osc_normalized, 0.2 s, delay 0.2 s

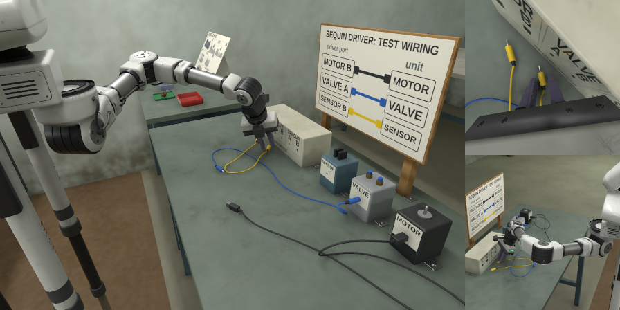R 778 35 25, 37 14 -92, 75 -62 20, 23. Base. Camera 312 -751 484, 35 81 -48, 90 -42 -6

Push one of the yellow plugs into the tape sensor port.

[0.000, 0.000, -0.016, 0.000, 0.000, 0.000, 0.59, 0.000, 0.000, 0.000]
